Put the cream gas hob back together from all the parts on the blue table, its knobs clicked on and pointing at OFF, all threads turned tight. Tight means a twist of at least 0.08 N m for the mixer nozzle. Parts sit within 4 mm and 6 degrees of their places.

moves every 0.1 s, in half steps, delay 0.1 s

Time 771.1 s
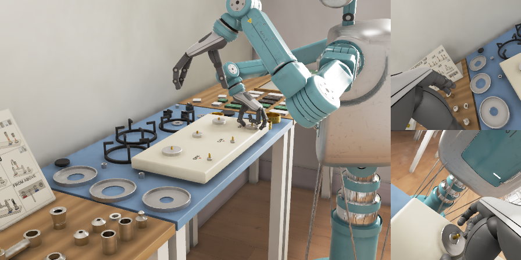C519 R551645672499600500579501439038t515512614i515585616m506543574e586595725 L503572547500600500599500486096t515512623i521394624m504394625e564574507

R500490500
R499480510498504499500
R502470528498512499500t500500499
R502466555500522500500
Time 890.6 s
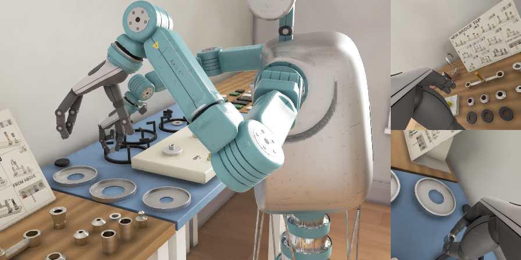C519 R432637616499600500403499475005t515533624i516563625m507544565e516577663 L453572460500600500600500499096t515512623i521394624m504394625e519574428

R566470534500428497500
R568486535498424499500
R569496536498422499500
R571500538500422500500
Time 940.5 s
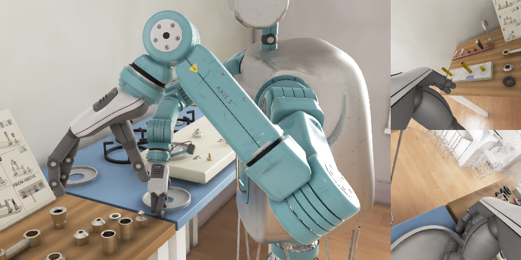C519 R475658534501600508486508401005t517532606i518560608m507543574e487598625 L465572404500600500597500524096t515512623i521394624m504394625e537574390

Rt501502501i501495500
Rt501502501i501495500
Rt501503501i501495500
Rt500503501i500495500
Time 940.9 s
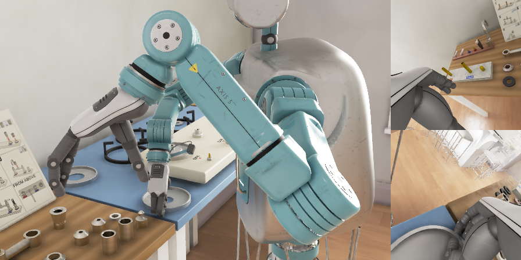C519 R475658534501600508486508401000t518534606i519555608m507543574e487598625 L465572404500600500597500524096t515512623i521394624m504394625e537574390

Rt500503501i499500500
Rt500503501i500501500
Rt500498500i500498499
Rt500502499i501493497m500500499
Rt501506496i502489494m500500497
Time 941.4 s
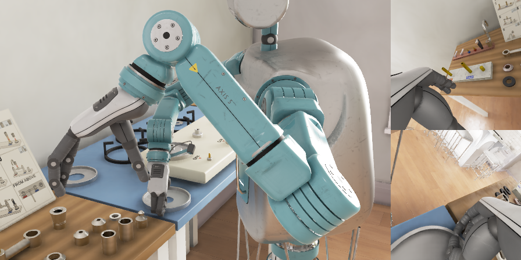C519 R475658534501600507486508401000t517537605i519554608m507544574e487598625 L465572404500600500597500524096t515512623i521394624m504394625e537574390

Rt502510495i503488493
Rm500500497
R500500500t501511495m500500497
R500496500m500500497
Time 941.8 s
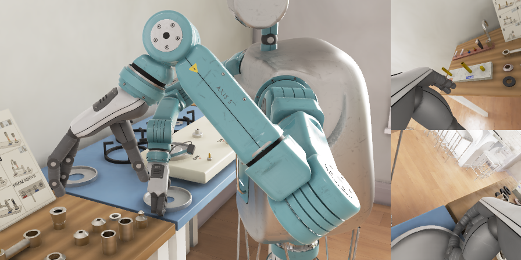C519 R475658534501600507486507401000t518537605i519552608m507544570e487598625 L465572404500600500597500524096t515512623i521394624m504394625e537574390

R500490500m500500497
R500482503
R504470514m500500497
R506458529
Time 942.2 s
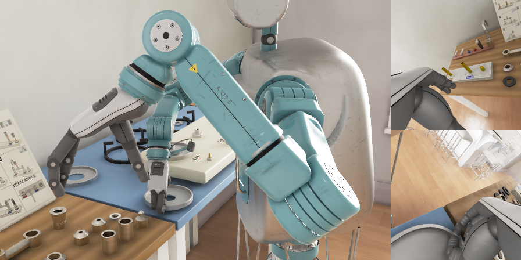C519 R475654535501600507486507401000t518537606i519552608m507544566e487596626 L465572404500600500597500524096t515512623i521394624m504394625e537574390

R510442546m500500497e514454544
R514434560
R516442575
R520456589m500501499
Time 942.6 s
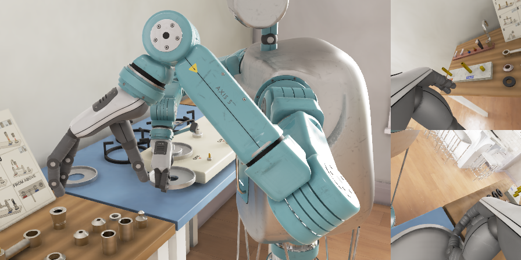C519 R477643545501600507486507401000t518537606i519552608m507544564e490589634 L465572404500600500597500524096t515512623i521394624m504394625e537574390

R524464606500500500500
R527468619498498499500
R528472626
R529474628498500499500
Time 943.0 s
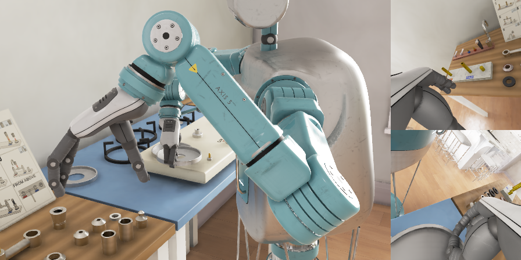C519 R483635571501600506486506401000t518537606i519552608m507545563e516577655 L465572404500600500597500524096t515512623i521394624m504394625e537574390

R529484628
R530494630500500500500
R529498631
R529498631500500500500e606466497
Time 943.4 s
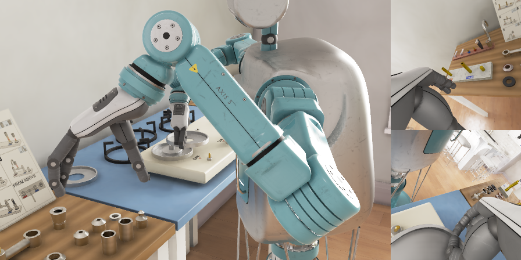C519 R489633595500600505486505401000t518537606i519552608m507545563e538569661 L465572404500600500597500524096t515512623i521394624m504394625e537574390

R529500631e590476491
R527502627498500499500e573482489
R526510613e550488491
R521522595
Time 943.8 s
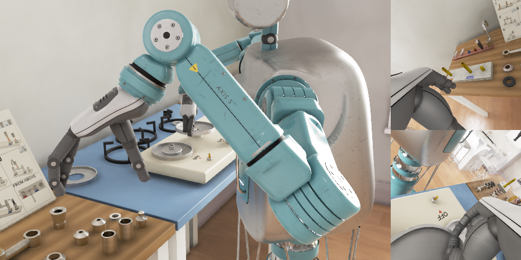C519 R495634624500600502486503401000t518537606i519552608m507545563e561562659 L465572404500600500597500524096t515512623i521394624m504394625e537574390

R515530568
R510530543
R506520521
hold
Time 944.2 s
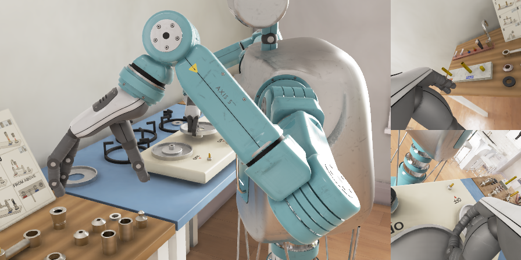C519 R498639634501600503486503401000t518537606i519552608m507545563e562562659 L465572404500600500597500524096t515512623i521394624m504394625e537574390

hold
hold
R493504499506500502500
R487512499510500504500
R490516499510498504500
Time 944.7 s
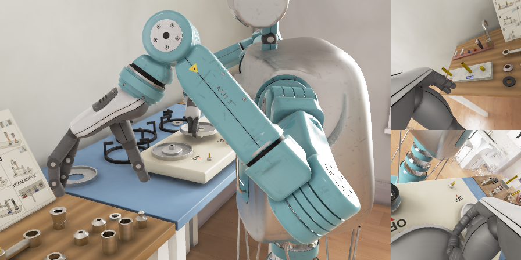C519 R497640634500600504486504401000t518537606i519552608m507545563e561562659 L465572404500600500597500524096t515512623i521394624m504394625e537574390

R497518500
R501518498
R500516500
R500512500
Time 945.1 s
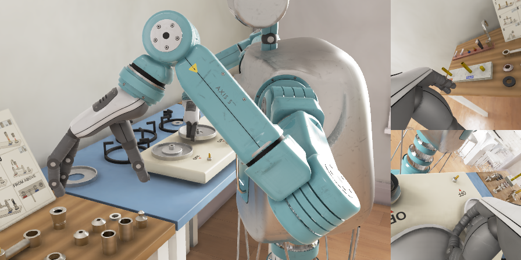C519 R496644634499600509487508401000t518537606i519552608m507545563e559563659 L465572404500600500597500524096t515512623i521394624m504394625e537574390

R500510500
R500506500
hold
hold
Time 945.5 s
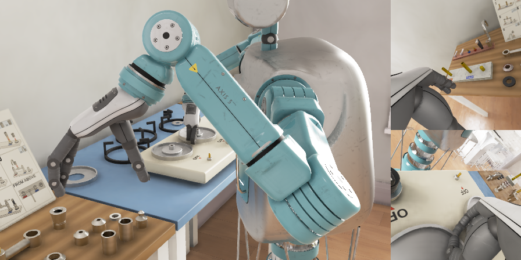C519 R496646634499600509487508401000t518537606i519552608m507545563e558563660 L465572404500600500597500524096t515512623i521394624m504394625e537574390

Rt501508496i502491494
Rt500503499i500497498
Rt500499500i500501500
hold
Rt500498500i500502500
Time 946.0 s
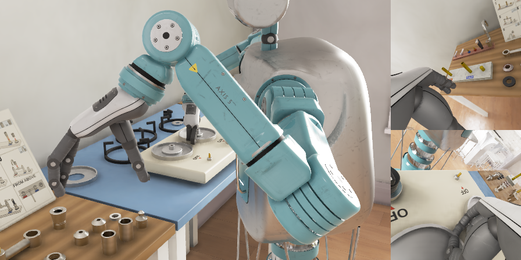C519 R496646635499600509487509401000t518536606i519554609m507545563e558563660 L465572404500600500597500524096t515512623i521394624m504394625e537574390

Rt500497500i500503500
Rt500494500i499507500m500500502
Rt500492501i499510499m500499506
Rt500495500i499508499
Rt500499500m499500506
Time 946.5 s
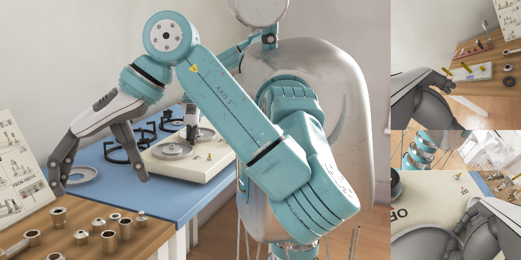C519 R496646634499600509487509401009t518529606i518562608m507544567e559563660 L465572404500600500597500524096t515512623i521394624m504394625e537574390

Rm499500506
R500498500
hold
R500496500
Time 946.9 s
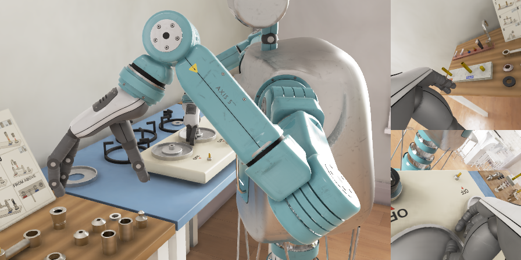C519 R496645635499600509487509401010t518529606i518565608m506543573e559563660 L465572404500600500597500524096t515512623i521394624m504394625e537574390

R500494500
R500488500
R500482500
R500476500m500500501
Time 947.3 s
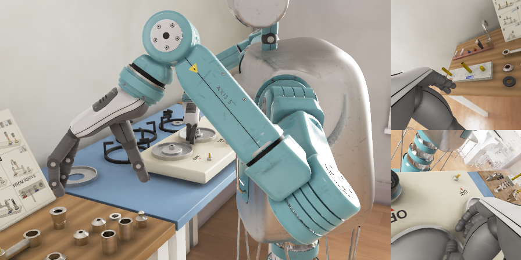C519 R496644634499600509487509401010t518529606i518565608m506544574e559563660 L465572404500600500597500524096t515512623i521394624m504394625e537574390

R496474499498502499500
R475478492498512499500
R451482484500524500500
R422486474500538500500
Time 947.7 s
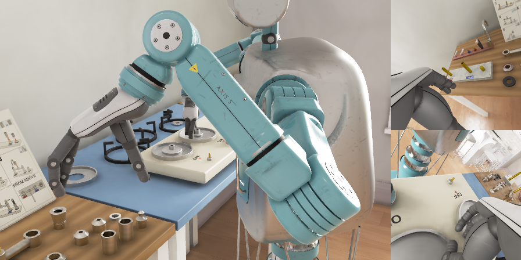C519 R494639634499600508483508402010t518529606i518565608m506543574e560562659 L465572404500600500597500524096t515512623i521394624m504394625e537574390

R401490467500548500500
R387494462500556500500
R380498461500558500500
R377504459499560502500
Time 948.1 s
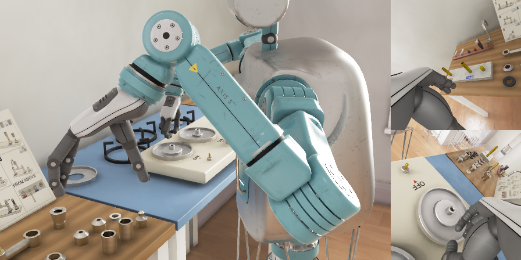C519 R475637628503600508453509412010t518529606i518565608m506543574e548565661 L465572404500600500597500524096t515512623i521394624m504394625e537574390

R375506457499560502500
R377508459499560502500
R375508460502562501500e395526475
R375512460502562501500
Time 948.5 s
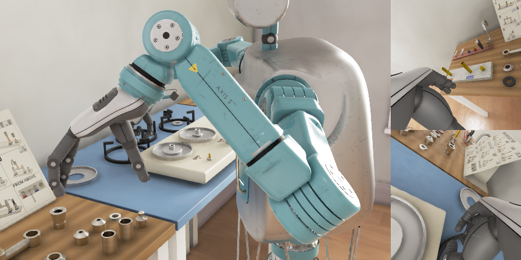C519 R446638618507600505417509444010t518529606i518565608m506543574e523574658 L465572404500600500597500524096t515512623i521394624m504394625e537574390

R375514460502560501500
R378520460502560501500
R378524460500560503500
R378528460500560503500
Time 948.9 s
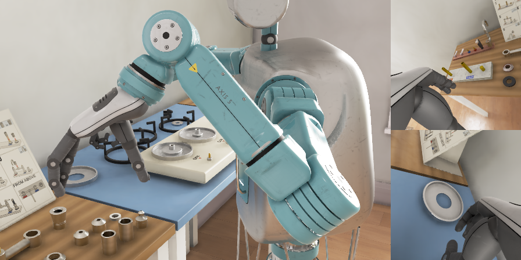C519 R421642609509600502402509484010t518529606i518565608m506543574e500579646 L465572404500600500597500524096t515512623i521394624m504394625e537574390

R381528463502558501500
R391528466502554501500e407518390
R406526471502546501500
R428520479503536503500
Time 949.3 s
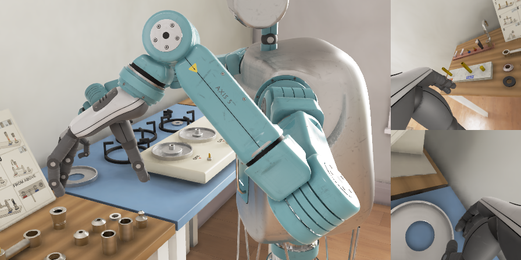C519 R399647602509600498402509520010t518529606i518565608m506543574e484583629 L465572404500600500597500524096t515512623i521394624m504394625e537574390

R449514485503526503500
R474508493502514501500
hold
R500502503
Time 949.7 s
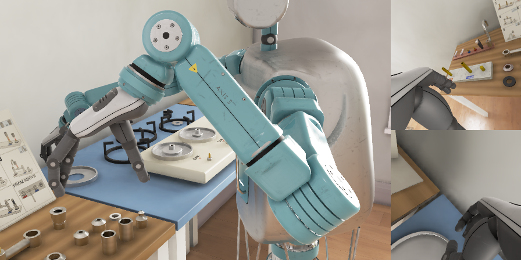C519 R388649598508600496408509539010t518529606i518565608m506543574e475585613 L465572404500600500597500524096t515512623i521394624m504394625e537574390

hold
hold
hold
R500516500
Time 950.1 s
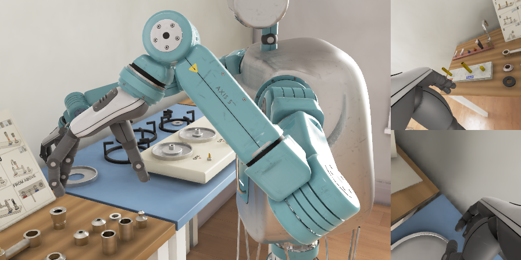C519 R388650598507600497408508539010t518529606i518565608m506543574e475585613 L465572404500600500597500524096t515512623i521394624m504394625e537574390

R500532500
R501536498
R501530498
R500522500
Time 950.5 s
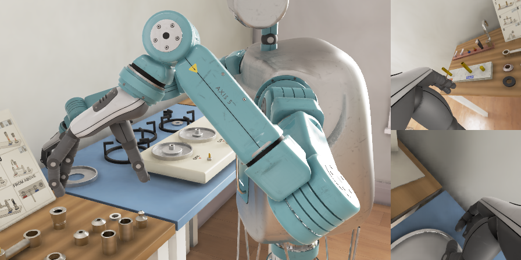C519 R388655598508600497408508539010t518529606i518565608m506543574e475588611 L465572404500600500597500524096t515512623i521394624m504394625e537574390

R500516500
R500510500
hold
hold
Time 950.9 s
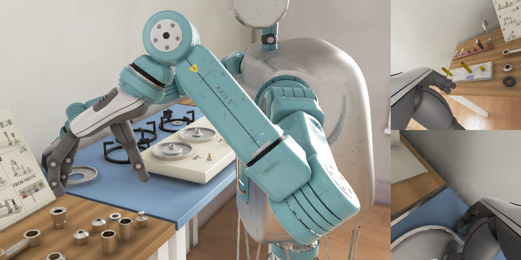C519 R388658598507600497408508539010t517529606i518565608m506543574e475589609 L465572404500600500597500524096t515512623i521394624m504394625e537574390

Rt500500501
hold
Rt500504501i500495500
hold
Ri500495500
Ri501495500
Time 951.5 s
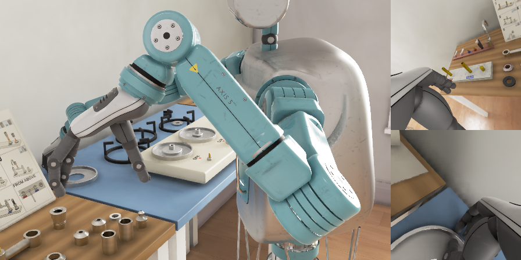C519 R388658598507600497408508539005t517532606i518561608m506543574e475589609 L465572404500600500597500524096t515512623i521394624m504394625e537574390

Rt501502501i501495500
Ri501495500
Rt500503501i500495500
Ri500495500
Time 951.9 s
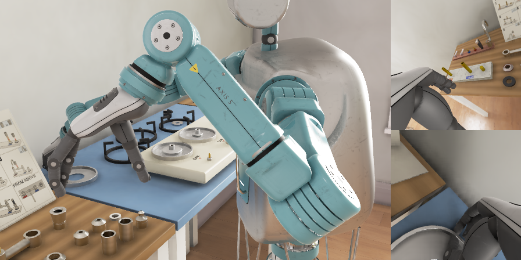C519 R388658598507600497408508539000t518535606i519555608m506543574e475589610 L465572404500600500597500524096t515512623i521394624m504394625e537574390

Rt500503500
R500506500501500498500t500503500i500500499
Rt501500500i501497498
Rt501504498i502493496m500500498
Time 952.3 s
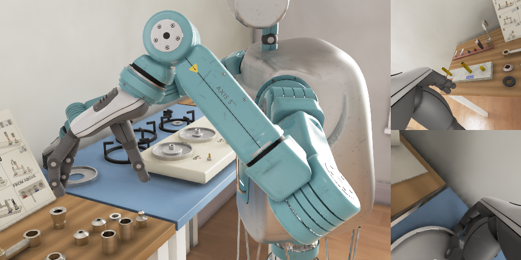C519 R388658598508600497408508539000t517537606i519554608m506543574e475589609 L465572404500600500597500524096t515512623i521394624m504394625e537574390

Rt501508495i502488493m500500497
Rt501510495i502488493m500500497
R501502498t501510495i501488493m500500497
R503500500m500500497
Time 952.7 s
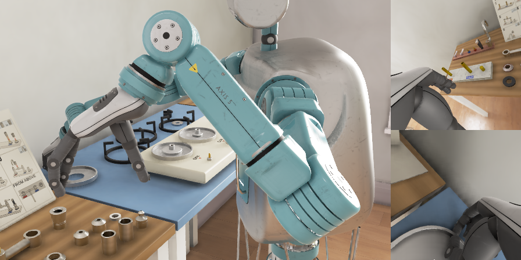C519 R388658598507600497408508539000t517537605i519552608m506543571e475589609 L465572404500600500597500524096t515512623i521394624m504394625e537574390

R502494501m500500497
R500488500m500500497
R508478507
R524472518500498500500m500500497
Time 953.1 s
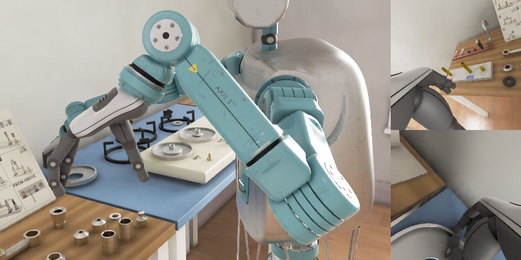C519 R389656598508600497408508539000t518537605i519552609m506544567e476588611 L465572404500600500597500524096t515512623i521394624m504394625e537574390

R542462534500496500500
R558452546500494500500m500500497e546468599
R570442556500492500500
R579438561500490500500
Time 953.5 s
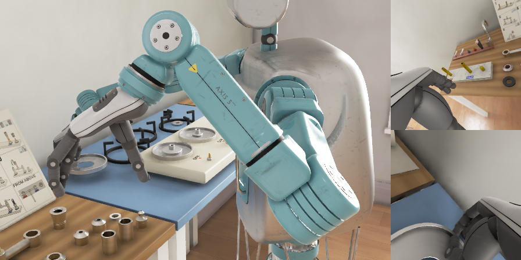C519 R398648606507600498407507536000t518537605i519552609m506544564e482585625 L465572404500600500597500524096t515512623i521394624m504394625e537574390

R585444564498490499500m500501499
R587462565498490499500
R590476570498490499500
R597486577500490500500
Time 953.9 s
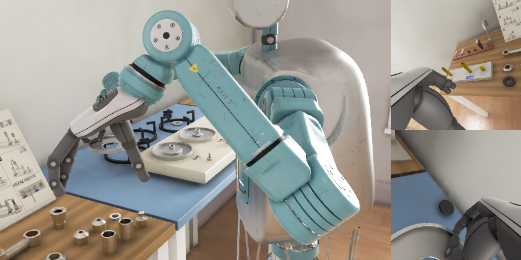C519 R415638619506600499404506529000t518537606i519552609m506544563e498579645 L465572404500600500597500524096t515512623i521394624m504394625e537574390

R605490581500490500500
R606490582500488500500
R605490581498488499500
R605488581498488499500
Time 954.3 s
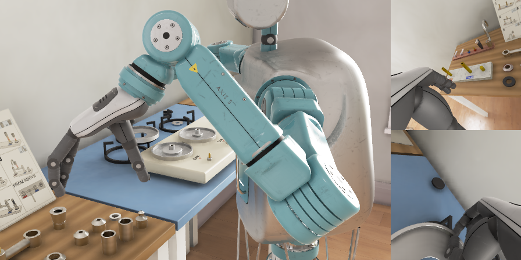C519 R437636636505600500402505521000t518537606i519552609m506545563e522574658 L465572404500600500597500524096t515512623i521394624m504394625e537574390

R606490582500488500500
R606490582500490500500
R605492584500490500500e612470494
R603492582500488500500e603474486
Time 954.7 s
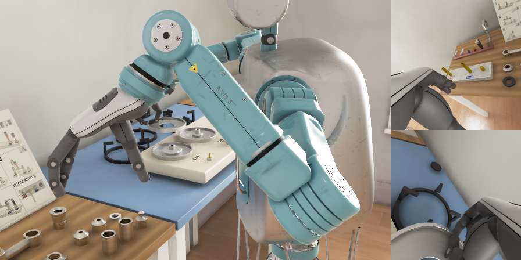C519 R462634655504600500401504512000t518537606i519552609m506545563e553564661 L465572404500600500597500524096t515512623i521394624m504394625e537574390

R605496581500488500500e592476480
R606500582500488497500e582480476
R603498582500488500500e573494474
R602496581500488500500e569506473
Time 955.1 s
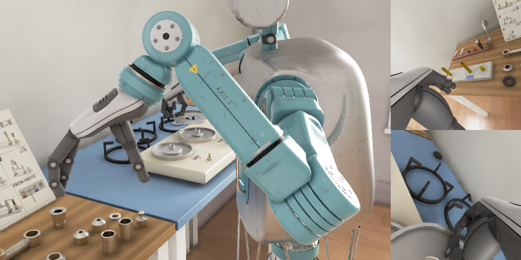C519 R481633670504600500400504505000t518537606i519552609m506545563e567561657 L465572404500600500597500524096t515512623i521394624m504394625e537574390

R596506573500490500500e555518476
R579518561500490500500e539528483
R561528548500492500500
R543530532501494498500
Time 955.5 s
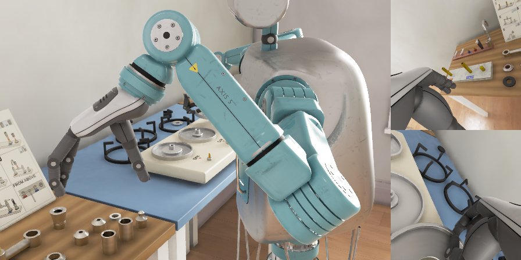C519 R499635685502600500400502498000t518537606i519552609m506545563e579564652 L465572404500600500597500524096t515512623i521394624m504394625e537574390

R525524520
R509512508
R502502501
hold
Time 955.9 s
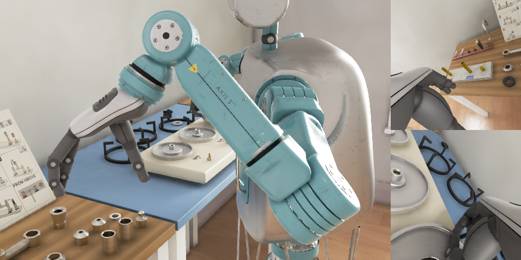C519 R504640689503600501400503497000t518537606i519552609m506545563e581568652 L465572404500600500597500524096t515512623i521394624m504394625e537574390

hold
R499504507
R498510514501500498500
R498516511
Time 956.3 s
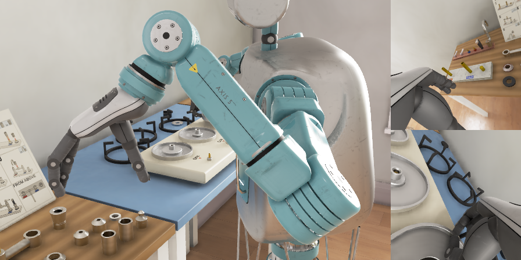C519 R504640690503600501400503496000t518537606i519552609m506545563e580568652 L465572404500600500597500524096t515512623i521394624m504394625e537574390

R499518504
R500518500
R500514500
R500514500
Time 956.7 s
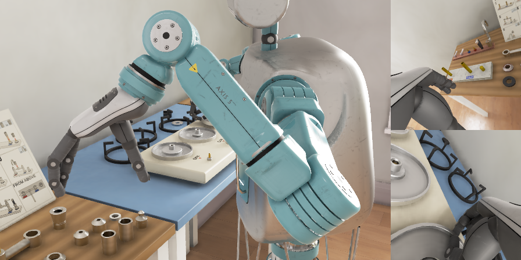C519 R504644690503600501400503496000t518537606i519552609m506545563e579570653 L465572404500600500597500524096t515512623i521394624m504394625e537574390

R500512500
hold
hold
hold
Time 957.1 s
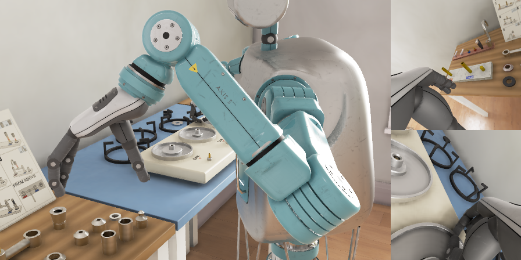C519 R504646690503600501400504497000t518537606i519552609m506545563e578570653 L465572404500600500597500524096t515512623i521394624m504394625e537574390

R500500500502500501500t501505498i501494496
Rt500501500i500499500
R500498500t500499500i500501500
Rt500498500i500502500
Rt500497500i500502500
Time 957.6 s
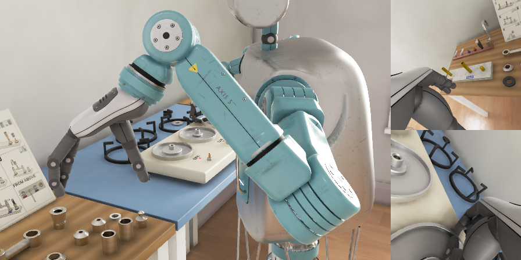C519 R504646690503600502400503497000t518536606i519553609m506545563e579570653 L465572404500600500597500524096t515512623i521394624m504394625e537574390

Rt500497500i500503500
Rt500492501i499511499m500499504
Rt500493500m500500506
Rt500497500i499507499m500500506
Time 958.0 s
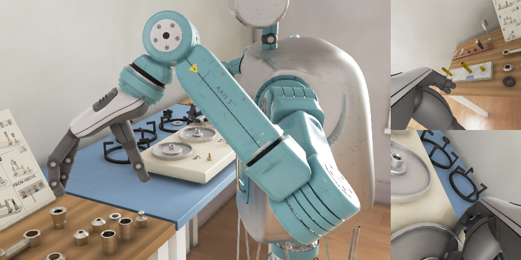C519 R504646690503600502400503497007t518530606i519560608m506544565e579570653 L465572404500600500597500524096t515512623i521394624m504394625e537574390

Rm500500506
Ri499500500m500499505
hold
R500498500t500499501m500500502
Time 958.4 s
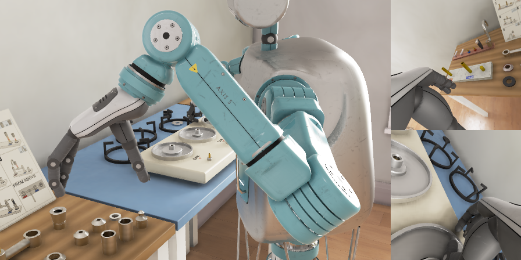C519 R504645690503600502400503496009t518530606i518565608m506543573e578570653 L465572404500600500597500524096t515512623i521394624m504394625e537574390

R500496500
R500492500
R500484500
R500478500
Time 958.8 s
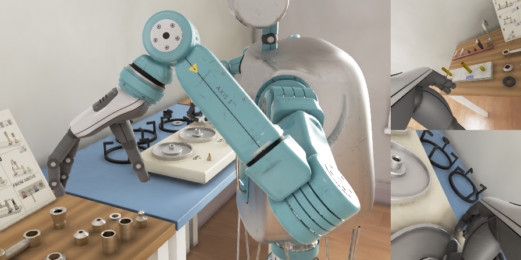C519 R504644690503600502400503497010t518529607i517565608m506543574e579570653 L465572404500600500597500524096t515512623i521394624m504394625e537574390

R500476500
R504478511500506500500
R508484531500520500500
R514488557499536502500
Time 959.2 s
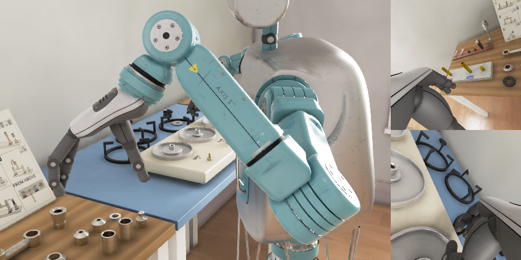C519 R505639693503600502400503503010t518529607i517565608m506543574e580567652 L465572404500600500597500524096t515512623i521394624m504394625e537574390

R518490577499550502500
R523488589500560500500
R528486596500566500500
R532486597500570500500
